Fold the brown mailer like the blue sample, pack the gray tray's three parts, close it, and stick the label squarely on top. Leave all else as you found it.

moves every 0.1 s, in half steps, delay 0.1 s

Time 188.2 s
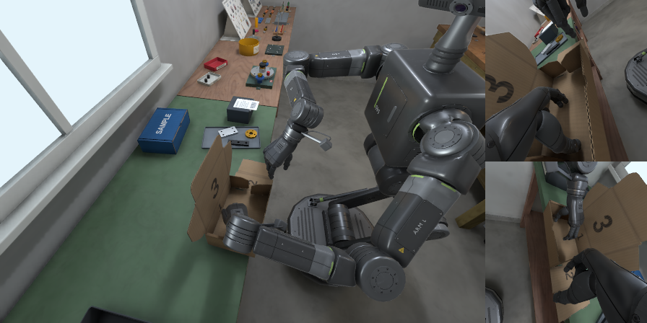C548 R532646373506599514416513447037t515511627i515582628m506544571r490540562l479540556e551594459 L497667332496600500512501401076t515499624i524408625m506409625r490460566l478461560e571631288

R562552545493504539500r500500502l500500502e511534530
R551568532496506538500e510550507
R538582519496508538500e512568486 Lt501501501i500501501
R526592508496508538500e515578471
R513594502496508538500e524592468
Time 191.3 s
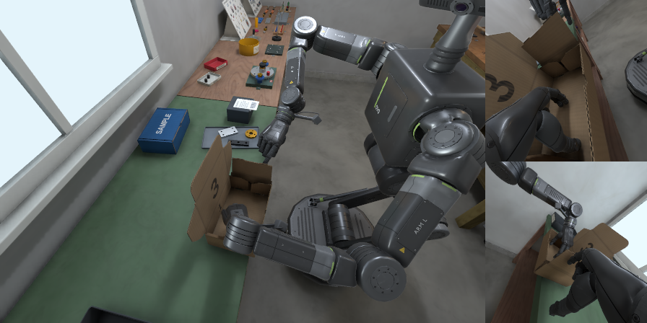C548 R523643383474593475454466418061t515495624i515599625m506544574r490540566l479539560e560577487 L497667331496600500513501401075t515498624i523410625m506407625r490460566l478461560e571631288

R499500502500498500500e511570520
Re513576516 Lm500496500
Ri501500500e515580513
Ri500501500e515584506 Lt499497500
Ri499500500e519586501 Lm500497501
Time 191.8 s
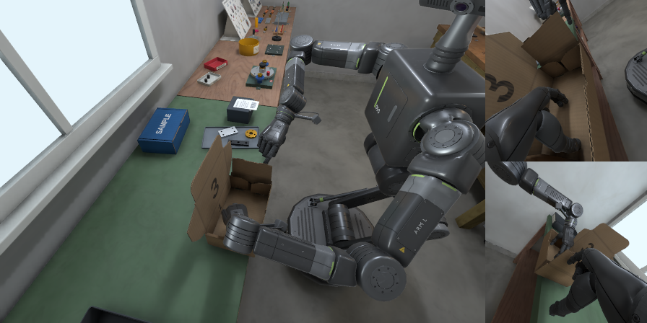C548 R523643384475594475455466417061t515495624i516599625m506544574r490540566l479539560e563595492 L497667331496600500513500401076t515498624i523408625m506407625r490460566l478461560e571631288

Re521586495
Re520574492
Ri500501500
Lt500497501i501500501m500498502
hold
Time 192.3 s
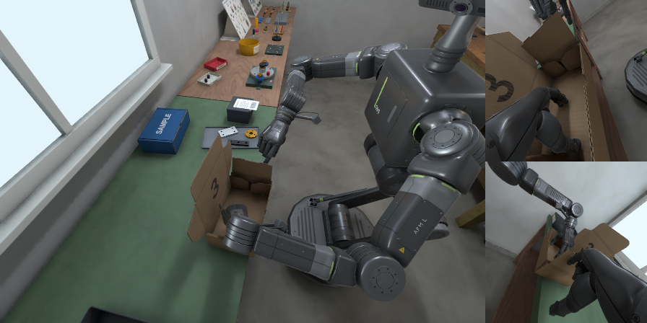C548 R523643384475594475455466417061t515495624i515598626m506544574r490540566l479539560e567613491 L497667331497600500513500401076t515498624i523408625m506407625r490460566l478461560e571631288

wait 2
Ri500501500
Rt500499500i501502500m500500506r500499501 Lm500498501
Rt500496500i503504499m499503523r499499516l501498506
Rt500494499i503507498m498526543r498512541l500502529
Rt500494499i503507498m498549541r497548552l497528546 Lt499497500i501499499
Ri503507498m499556524r498562535l493558536
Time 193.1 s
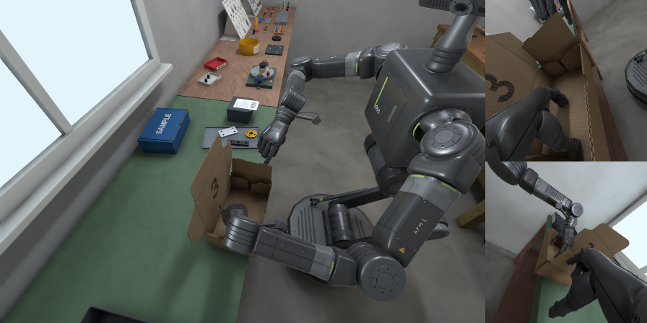C548 R523643384475594475455466418073t515490624i517599626m504558611r489544599l479537581e567613491 L497667331496600500513501401075t515498625i524409626m506408626r490460566l478461560e571631288

Rm500532506r499551511l494556513
Ri503505499m500517500r501520499l496536495 Lm500498501
Ri503505499r500509499l499515494 Li499500500
Ri503505498 Lt499496500
Rt503516502
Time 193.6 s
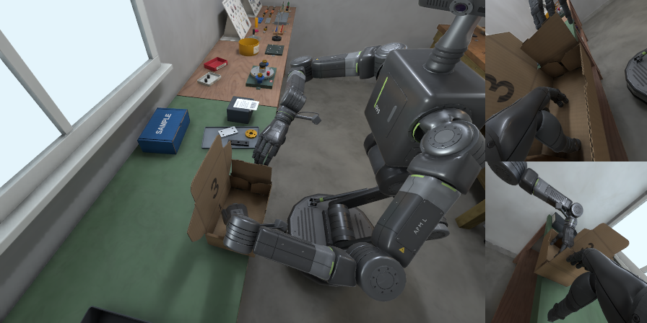C548 R523643384475594475455466418096t515488623i521605624m504605625r488604622l472602604e567613491 L497667331496600500513501401076t515499624i524408625m506408625r490460566l478461560e571631288

Rt504525503i501503499
Rt505541502
Rt504541496 Lm501499501
Rt504538492
Rt503528490 Lt499495500
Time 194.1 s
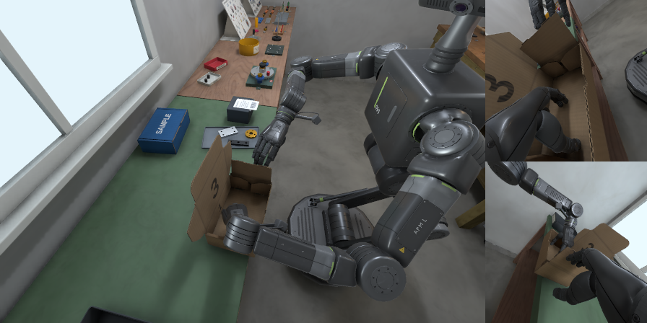C548 R523643384475594475455466417062t521529626i522607624m504606625r487607622l472604603e567613491 L497667331496600500513501401076t515499624i524408625m506408625r490460566l478461560e571631288

Rt502516494
hold
hold
Li500501501
hold
Lt500497501
